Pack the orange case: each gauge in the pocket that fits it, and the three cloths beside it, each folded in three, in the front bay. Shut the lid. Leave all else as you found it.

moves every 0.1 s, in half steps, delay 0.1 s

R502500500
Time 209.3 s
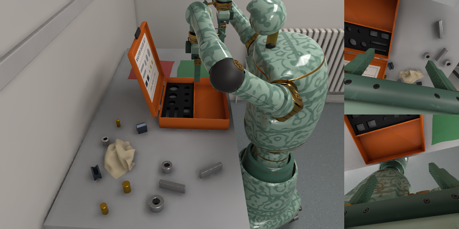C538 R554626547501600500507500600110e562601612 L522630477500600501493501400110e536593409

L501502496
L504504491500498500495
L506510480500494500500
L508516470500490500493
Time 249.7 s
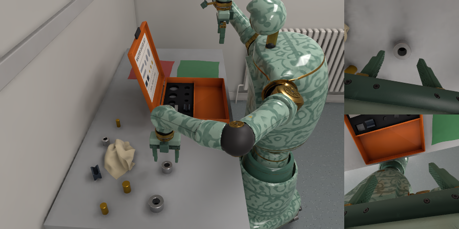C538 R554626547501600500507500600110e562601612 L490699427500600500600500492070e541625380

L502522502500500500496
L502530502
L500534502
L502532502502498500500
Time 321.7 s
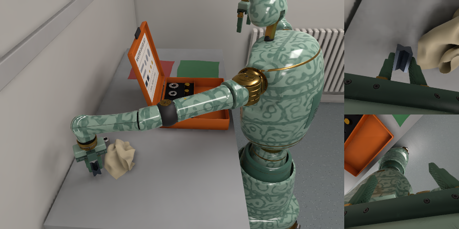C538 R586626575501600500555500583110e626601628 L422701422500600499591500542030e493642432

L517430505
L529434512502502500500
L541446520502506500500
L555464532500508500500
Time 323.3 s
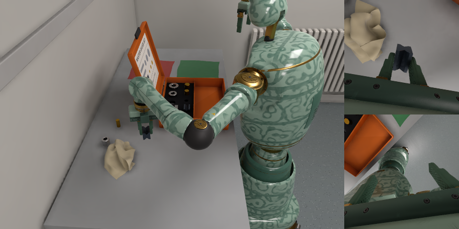C538 R586626575501600500555500583110e625601628 L472684453499600499599501514030e518637398

L575496550502514498500
L574496552500514498500
L571498557500512500500
L564500563502510500500
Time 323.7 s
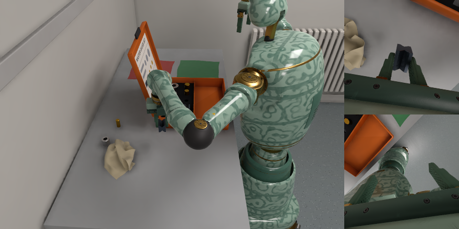C538 R586626575501600500555500583110e625601628 L488684464500600499600501504030e518637398

L557502570502510498500
L550504576502508498500e447484550
L545504581500506500500e442484565
L541504581500506500500e441488569
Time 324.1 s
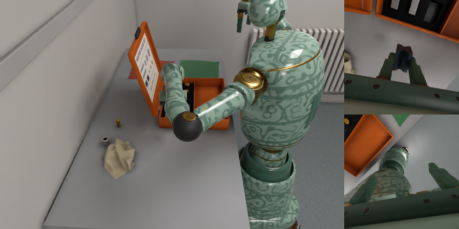C538 R586626575501600500555500583110e625601628 L499685478500600499600500498030e510636406

L543508583502506500500e443492579
L541508579502506500500
L539508574502506500500
L532518557
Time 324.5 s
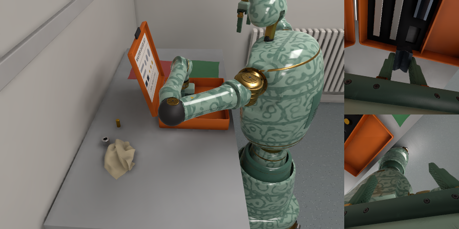C538 R586626576501600500555500583110e625601628 L508687494500600499600500494030e498634422

L522528540502502500500
L513534522
L508536509
L507534503
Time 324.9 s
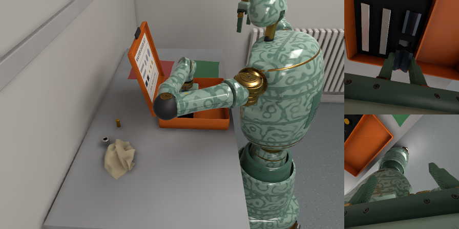C538 R586626576501600500555500583110e625601628 L512694502500600500600500493030e493636432

L504530501
L504520499
L502512500
hold
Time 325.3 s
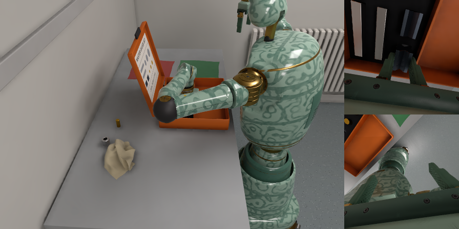C538 R586626576501600499555500583110e625601628 L513700502500600500600500493030e493639433

L502500500
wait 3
L502498498
hold
L502500498
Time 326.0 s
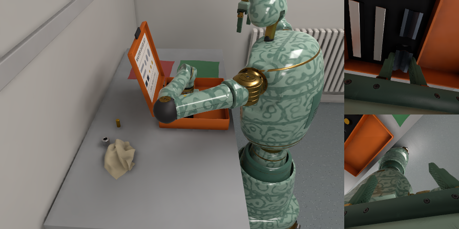C538 R586626576501600499555500583110e625601628 L513700501500600500600500493030e493640433

hold
hold
hold
L502500500
L502504500
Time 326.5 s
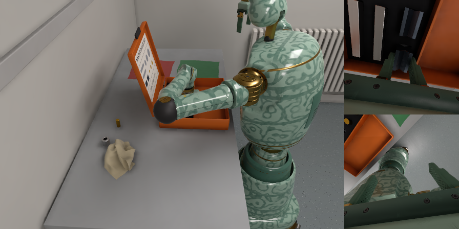C538 R586626576501600499555500583110e625601628 L513701501500600500600500493030e493640432

L502508500
L500508500
L500508500
L502506500
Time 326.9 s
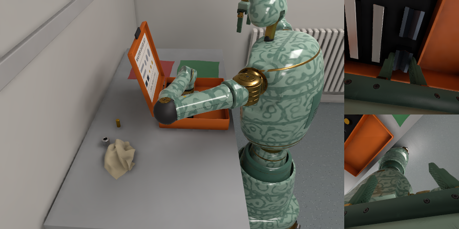C538 R586626576501600499555500583110e625601628 L513703501500600500600500493030e493641433

L502506500
L502506500
hold
hold
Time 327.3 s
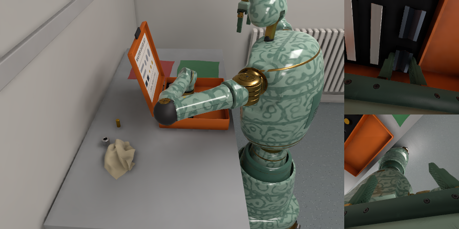C538 R586626575501600500555500583110e625601628 L513705501500600500600500493030e493642433

hold
L500500500500502500510
L500500500500502500506
L500498500500500500500
hold
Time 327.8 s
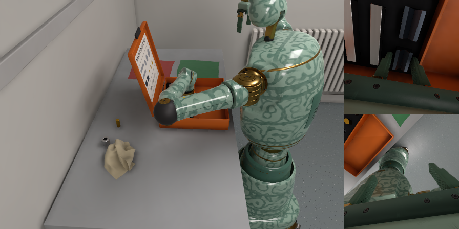C538 R586626575501600500555500583110e625601628 L513705501500600500600500492038e493642433

hold
L502500498
hold
hold
hold
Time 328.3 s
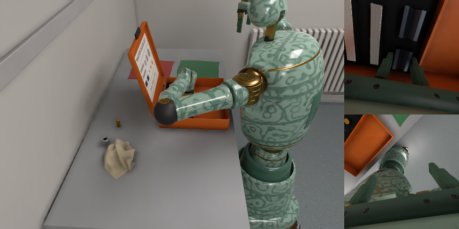C538 R586626576501600499555500583110e625601628 L513705501500600500600500493036e493642433

L500492500
L500482500
L500470500
L502458500
L499446496
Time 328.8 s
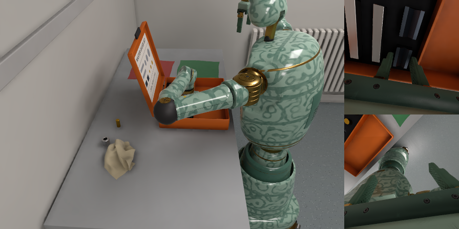C538 R586626576501600499555500583110e625601628 L513702501500600500600500493036e493641432

L494438491500498500503
L486444472
L476456452500496500500
L464474434500494500500
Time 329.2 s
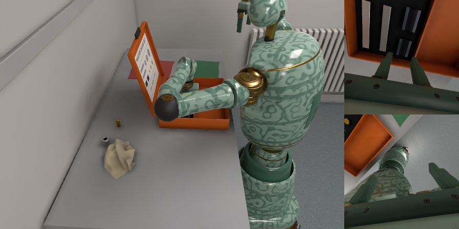C538 R586626576501600499555500583110e625601628 L512690499500600500600500493039e495635429

L457486421500492500504
L454492415498492500500
L452494414498492500500
L452494414498492500500
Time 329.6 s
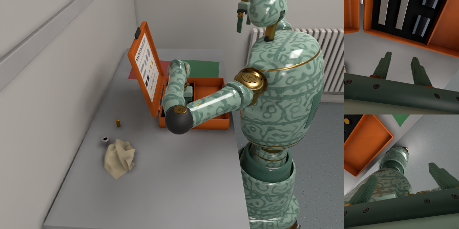C538 R586626575501600499555500583110e625601628 L503686483500600501600500498043e505635411

L453494411498492500505
L453494411498490500500
L450494416498490500500
L446496425498492500500
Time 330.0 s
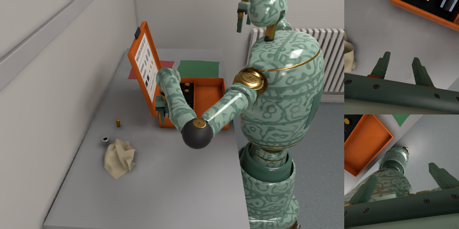C538 R586626575501600499555500583110e625601628 L493685465500600501600500505048e518638398

L439496439498494500503
L429498463498494500500
L418498488498494502500
L409500506498496502500
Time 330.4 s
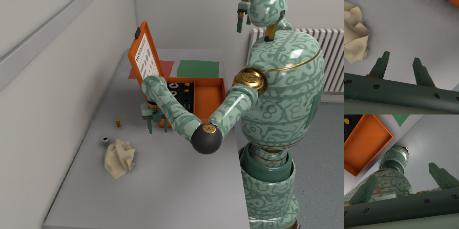C538 R586626575501600500555500583110e625601628 L481684453501600501600499510051e522638395

L404500518498496502500
L402500522498496500500e437488554
L402500522498496502503e441484559
L402498522498496502500
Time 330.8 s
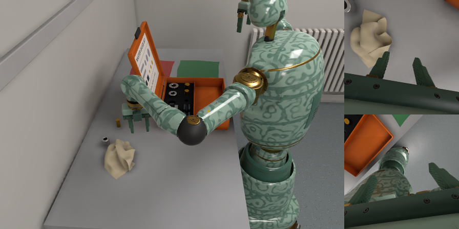C538 R586626575501600500555500583110e625601628 L461684455501600500599499513051e511637404

L402500522498496502500
L400502522498496502500
L402502522
L407506523499496504500
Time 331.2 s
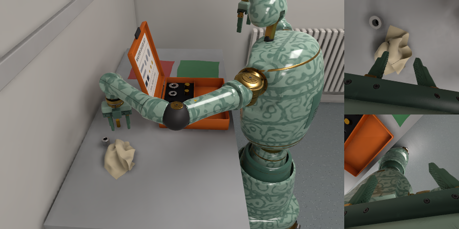C538 R586626575501600500555500583110e625601628 L441684459501600500599499516054e500634419

L417512523498496502503
L439530521
L461546518
L478552515501500504500
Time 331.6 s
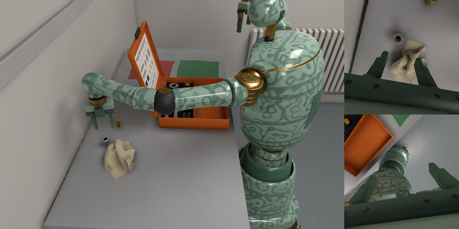C538 R586626576501600500555500583110e625601628 L425687464502600500598499518057e491634438

L490546512
L496534509
L497522507
L498510502
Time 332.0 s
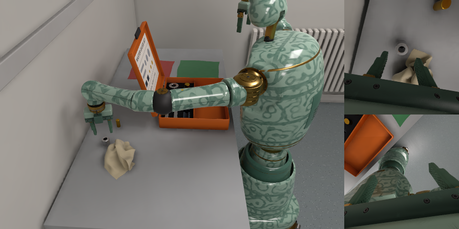C538 R586626575501600500555500583110e625601628 L422696466500600500598500518057e490639443

hold
hold
hold
L502504500
L502508500500500500496
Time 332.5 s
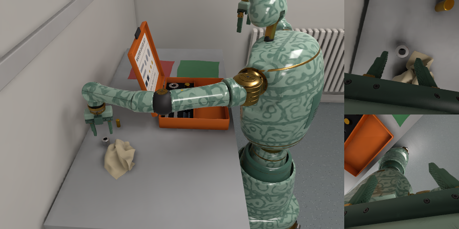C538 R586626576501600500555500583110e625601628 L421698467500600500598500518057e490639443

L502516500
L500522500500500500495
L502532500
L502536502
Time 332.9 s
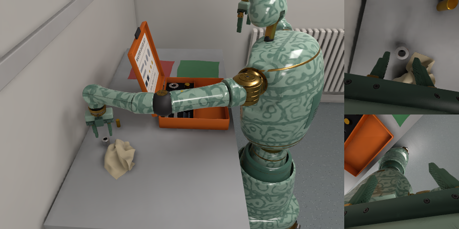C538 R586626576501600499555500583110e625601628 L421701467500600500598500518049e490641444

L502534502
L500528500500500500497
L500518500
L502510500
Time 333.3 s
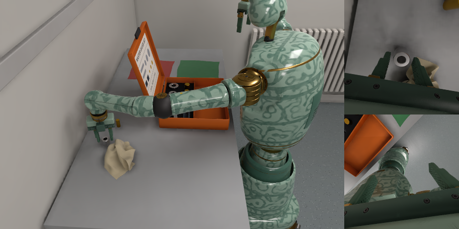C538 R586626576501600499555500583110e625601628 L422708467500600500598500518046e490645445

L502504500
hold
hold
hold
L500498500500500500460
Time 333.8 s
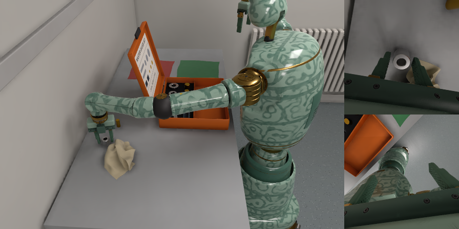C538 R586626576501600499555500583110e625601628 L422710467500600500598500518046e490645445

L500498500500500500460
L502498500500500500460
L502498500500500500490
L502500498500500500490
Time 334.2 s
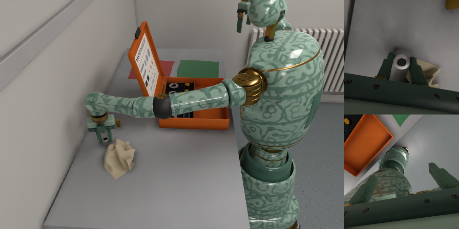C538 R586626576501600499555500583110e625601628 L422710467500600500598500518033e490645445

L500498500500500500490
hold
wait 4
L502494498
L502486498
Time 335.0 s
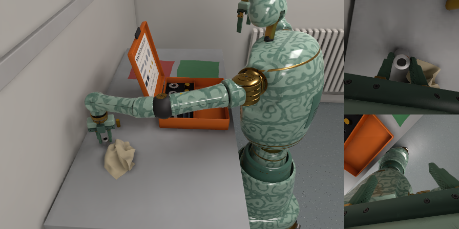C538 R586626576501600500555500583110e625601628 L421710467500600500598500518033e490645445

L502474498
L504462497
L504450497
L505440497
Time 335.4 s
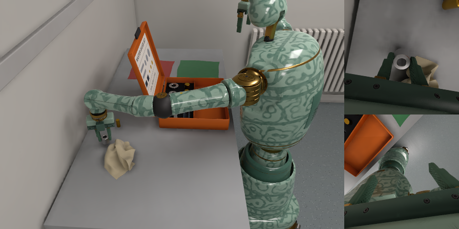C538 R586626576501600499555500583110e625601628 L422705466500600500598500518033e490643443

L509432494
L517428492500502500500
L531436490500504500500
L545448489500506500500
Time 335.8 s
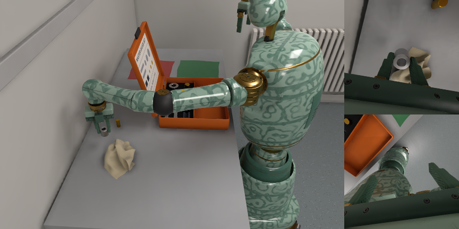C538 R586626576501600499555500583110e625601628 L423692465500600500598500518033e491636439

L562464485500508498500
L578478482500510498500
L588492480500512498500
L594496481502512498500
